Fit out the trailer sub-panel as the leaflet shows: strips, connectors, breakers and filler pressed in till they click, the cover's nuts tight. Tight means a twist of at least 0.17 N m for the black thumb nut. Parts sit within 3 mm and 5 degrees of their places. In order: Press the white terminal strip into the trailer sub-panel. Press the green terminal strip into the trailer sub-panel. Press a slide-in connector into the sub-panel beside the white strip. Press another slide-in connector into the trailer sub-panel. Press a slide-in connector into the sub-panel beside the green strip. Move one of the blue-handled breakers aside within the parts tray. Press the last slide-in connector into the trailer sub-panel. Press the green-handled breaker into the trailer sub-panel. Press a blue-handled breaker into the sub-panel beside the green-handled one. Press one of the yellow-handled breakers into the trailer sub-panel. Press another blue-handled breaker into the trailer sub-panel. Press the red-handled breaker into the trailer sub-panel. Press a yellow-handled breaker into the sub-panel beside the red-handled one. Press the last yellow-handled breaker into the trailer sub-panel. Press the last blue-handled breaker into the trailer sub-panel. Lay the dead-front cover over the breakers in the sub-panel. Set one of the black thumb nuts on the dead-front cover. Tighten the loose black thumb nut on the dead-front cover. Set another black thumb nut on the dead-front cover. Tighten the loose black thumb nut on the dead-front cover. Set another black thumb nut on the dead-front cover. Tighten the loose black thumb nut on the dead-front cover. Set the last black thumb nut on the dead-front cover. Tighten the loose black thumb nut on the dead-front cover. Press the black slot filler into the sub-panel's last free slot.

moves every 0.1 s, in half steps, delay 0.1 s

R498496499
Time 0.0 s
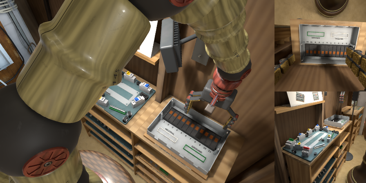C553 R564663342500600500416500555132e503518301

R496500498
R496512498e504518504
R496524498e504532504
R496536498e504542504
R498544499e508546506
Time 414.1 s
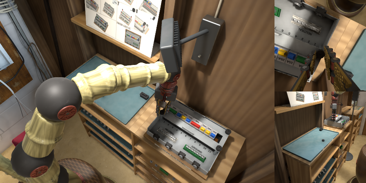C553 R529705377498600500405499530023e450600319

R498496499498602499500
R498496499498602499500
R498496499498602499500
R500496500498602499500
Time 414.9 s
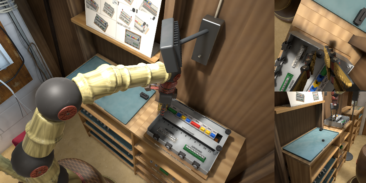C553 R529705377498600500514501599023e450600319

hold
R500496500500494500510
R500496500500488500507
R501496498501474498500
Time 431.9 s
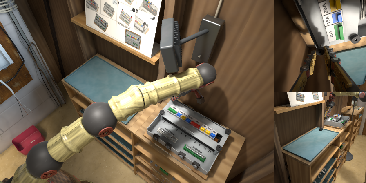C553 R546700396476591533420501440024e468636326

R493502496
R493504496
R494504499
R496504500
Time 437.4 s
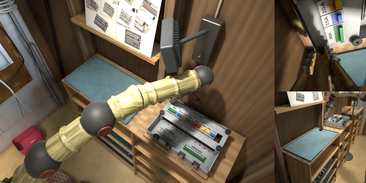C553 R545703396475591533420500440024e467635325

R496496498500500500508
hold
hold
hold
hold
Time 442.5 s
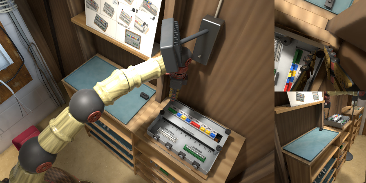C553 R544704396501600501522499597023e458631335

R499496502501456498500
R499496502501428498500
R498496499498404499500
R496496498498396499500
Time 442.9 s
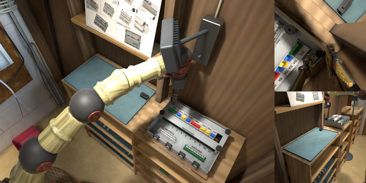C553 R545704397501600501473500596030e458631335

R496496498498394499500
R496496498498394499500
R496496498498394499500
R496496498498396499500
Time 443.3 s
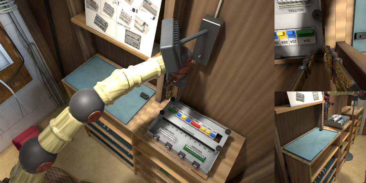C553 R545704396501600501417500556030e458631335

R496496498499396497500
R498496499499394497500
R496496498498394499500
R496496500496394498500
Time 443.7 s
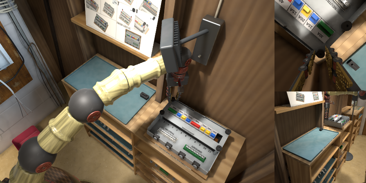C553 R545704396501600501404502471030e458630334

R497496501496394498500
R496496500498394499500
R496498498498394499500
R497496496498396499500
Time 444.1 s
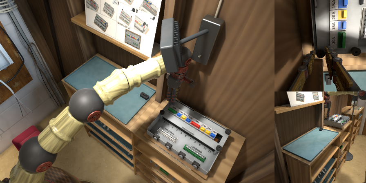C553 R545704396502600501454502411030e457630334

R496494498498402499500
R498496499498438499500
hold
hold
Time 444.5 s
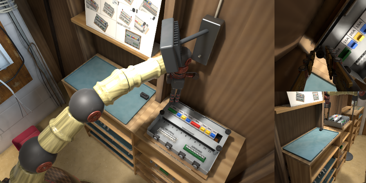C553 R545704396501600501499501400030e458630335

hold
R496494498501504498488
R496496500503510499500
R496496500502524501500
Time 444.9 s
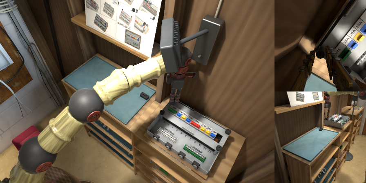C553 R545704396502600501496502400030e457630334

R496496498500542500500
R498496499500570500500
R496496498502594501500
R496496498502604501500
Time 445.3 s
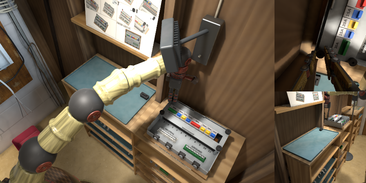C553 R545704396502600501449502414023e457630334

R496496500502606501500
R496496500503606499494
R497496501504606500500
R497496501504604500500
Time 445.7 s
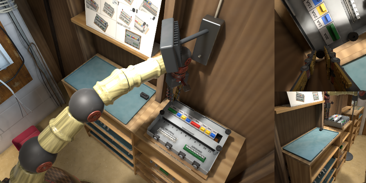C553 R545704396502600500403502477023e457630335

R497496501504604500500
R497496501502606501500
R497496501504606502500
R497496501504606500500
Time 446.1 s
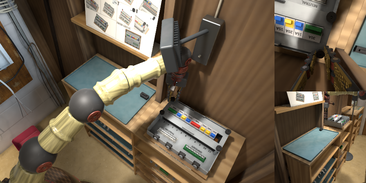C553 R545704396501600500410501544023e458630335

R499496502504606500500
R499496502503606499500
R499496502504606500500
R499496502504606500500
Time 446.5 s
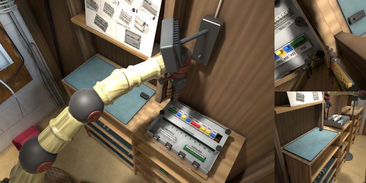C553 R544704396501600500478500598023e458630335

R499496502504598500500
R500496500503562499500
hold
R500496500
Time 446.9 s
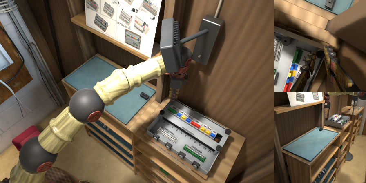C553 R544704396501600500525500597023e458631335

hold
R500496500501498498510
R500496500501496498507
R500496500501490498500
R500496500501474498500
R498496499501456498500
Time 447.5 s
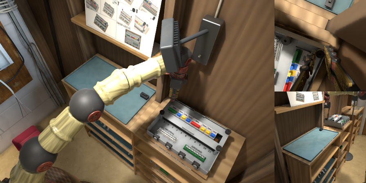C553 R545704396501600500522499597028e458630335

R496494498500430500500
R495496497498406499500
R496498498498396499500
R496496500498394499500
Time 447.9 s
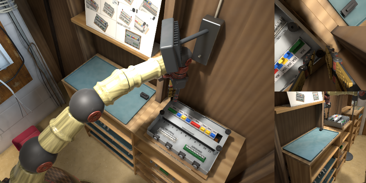C553 R545704396501600501463499593030e458630334

R498496499498394499500
R498496499498394499500
R496496498496396498500
R496496500499396497500
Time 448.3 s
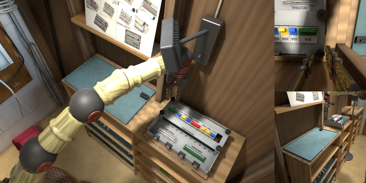C553 R545704396501600501408500539030e458630335

R496496500499394497500
R496496498498394499500
R498496499496394498500
R498496499496394498500
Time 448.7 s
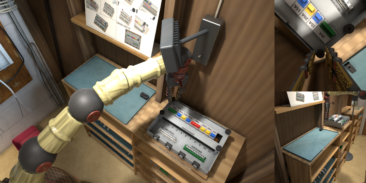C553 R545704396501600501404502471030e457630334

R496496500498394499500
R496496498498396499500
R496496498498396499500
R496496498498402499500
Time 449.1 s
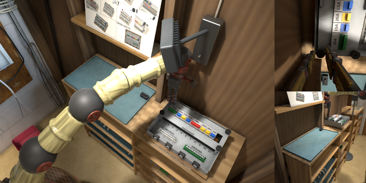C553 R545704396502600501454502411030e457630334

R498496499498438499500
R498496499500478500500
hold
R496496498
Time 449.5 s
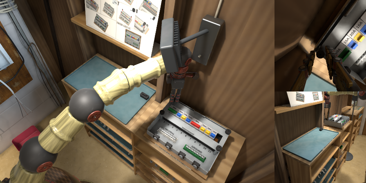C553 R545704396501600501500501400030e458630335

hold
hold
R496496500501504498489
R496496498501510498500
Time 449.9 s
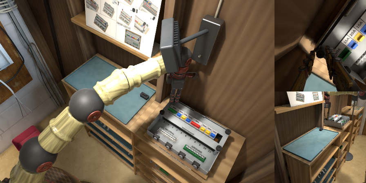C553 R545704396501600501499501400030e458630334

R496496498500524500500
R498496499500542500500
R497496501502570501500
R496496498502594501500
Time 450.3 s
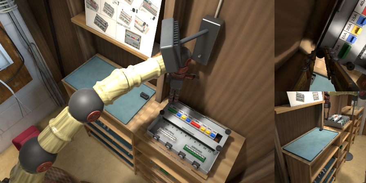C553 R545704396502600501466501406023e457630334

R496496498502604501500
R496496498502606501494
R496496500503606499500
R496496500503606499500
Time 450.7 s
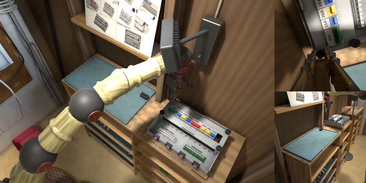C553 R545704396502600500409502458023e457630335

R497496501504604500500
R497496501504604500500
R497496501504606502500
R497496501504606502500
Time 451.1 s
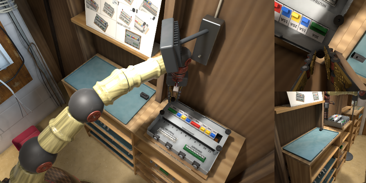C553 R545704396502600501403501525023e457630334

R497496501504606500500
R497496501503606499500
R499496502502606501500
R499496502504606500500
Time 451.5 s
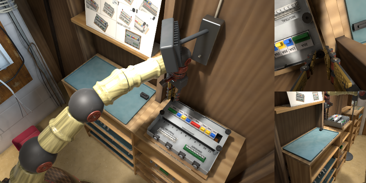C553 R544704396501600500450501587023e457630335

R499496502504606500500
R499496502504598500500
R499496502503562499500
hold
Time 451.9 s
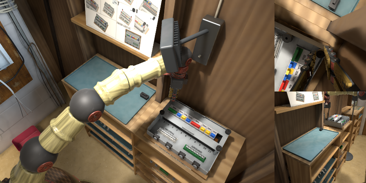C553 R544704396501600500524500597023e458631335

hold
hold
R500496500503496499510
R500496500501490498507
R500496500501474498500
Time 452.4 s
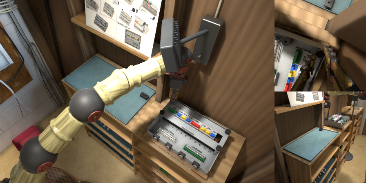C553 R544704396500600500524499597023e458631335

R499496502501454498500
R499496502501428498500
R498496499499406497500
R497496496499396497500
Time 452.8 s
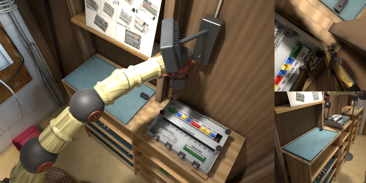C553 R545704397501600501483499598030e458630335

R496494498498394499500
R496496498498394499500
R496498500498394499500
R496498498498394499500
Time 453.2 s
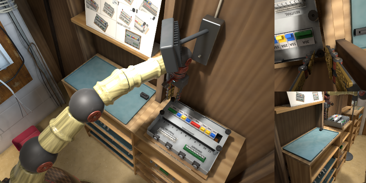C553 R545704396501600501417500556030e458630334

R496496498496394498500
R498496499496394498500
R497496501498394499500
R496496498498396499500
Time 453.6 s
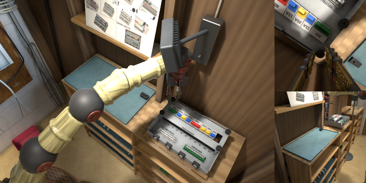C553 R545704396501600501402501480030e458630335

R496496498499396497500
R496496500499394497500
R496496498498394499500
R498494499498394499500
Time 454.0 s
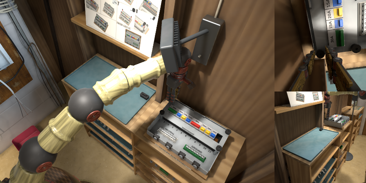C553 R545704396502600501445502416030e457630334

R498494499498402499500
R496496500498438499500
hold
hold
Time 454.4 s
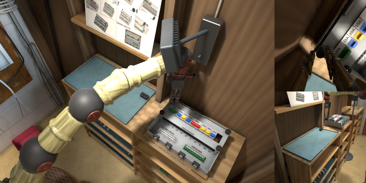C553 R545704396501600501498501400030e457630334

hold
R498496499500504500488
R498496499500510500500
R496496498500526500500
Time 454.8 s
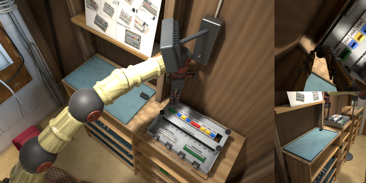C553 R545704397501600501498501400030e458630335

R496496498503544499500
R496496498503570499500
R496496498502592501500
R497496501502602501500
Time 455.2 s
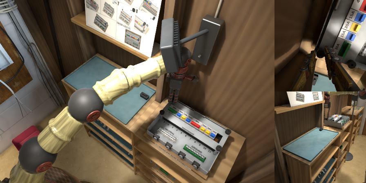C553 R545704396502600501466502406024e457629334

R497496501502606501500
R497496501502606501493
R497496501504606502504
R497496501504606500500
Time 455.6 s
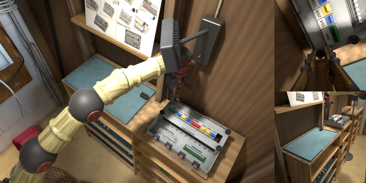C553 R545704396501600500406501467023e458630335

R497496501503604499500
R497496501503604499500
R499496502504606500500
R499496502504606500500
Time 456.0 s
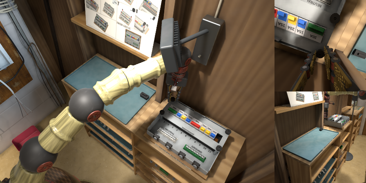C553 R544704396501600500406501535023e458630335

R500496500504606500500
R500496500504606500500
R500496500504606500500
R500496500504606500500
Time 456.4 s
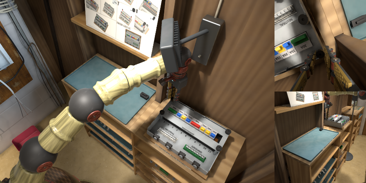C553 R544704396501600500469500595023e458630335

R500496500503598499500
R500496500503562499500
hold
hold
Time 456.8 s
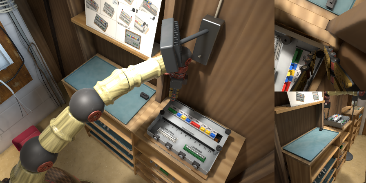C553 R544704396501600500525499597023e458630335

hold
R500496500501496498510
R500496500501490498506
R500496500501474498500
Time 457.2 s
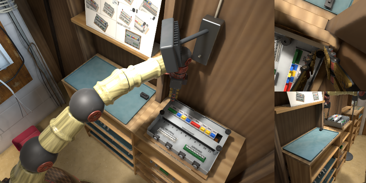C553 R544704396501600500523499597023e458630335

R500496500501456498500
R500496500501428498500
R498496499498404499500
R495496497498396499500
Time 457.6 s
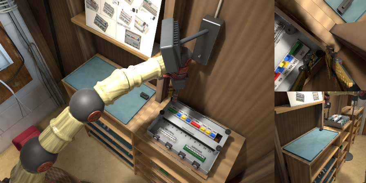C553 R545704396501600501473499596029e458630335

R495494497498394499500
R496494498499394497500
R498496499499394497500
R498498499496394498500
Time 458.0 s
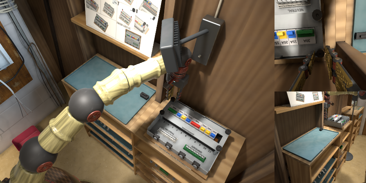C553 R545704396501600501417500556029e457630334

R498498499496394498500
R496496500498396499500
R496496498498396499500
R496496498498394499500
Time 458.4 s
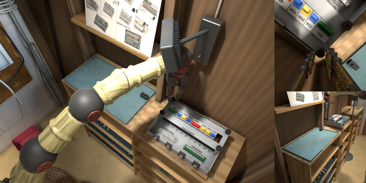C553 R545704396501600501402502481029e458630334

R496496498498394499500
R496496500498394499500
R496496500498394499500
R498496499499394497500
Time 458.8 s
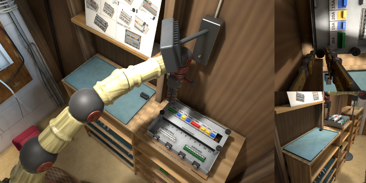C553 R545704396501600501445502416029e458630334

R498496499499402497500
R496496498498440499500
R496496500498478499500
hold
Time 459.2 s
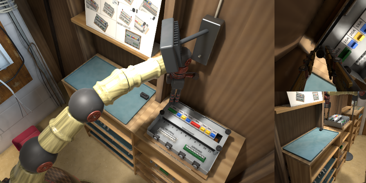C553 R545704396501600501499501400029e457630334

hold
hold
hold
R498496499500504500489
R498496499500510500500
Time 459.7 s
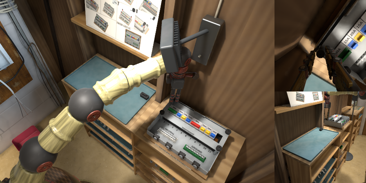C553 R545704397502600501499501400029e457630335

R496496498502526501500
R496496498502544501500
R496496498502570501500
R497496501503592499500
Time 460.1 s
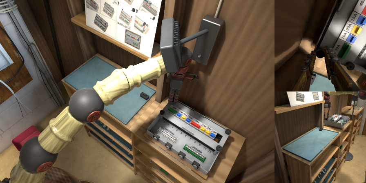C553 R545704396501600501466501406024e458630334

R497496501503602499500
R497496501502606501493
R497496501502606501504
R497496501502606501500
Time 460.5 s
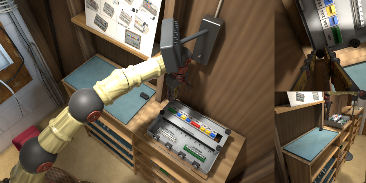C553 R545704396501600500409501458023e458630335

R497496501504606500500
R497496501504606500500
R497496501503606499500
R499496502502606501500
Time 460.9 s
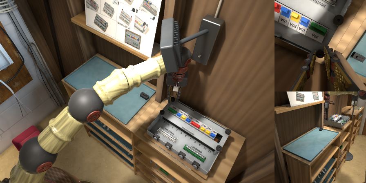C553 R544704396502600500406501535023e457630335

R500496500504604502500
R500496500504604500500
R498496499503606499500
R498496499503606499500
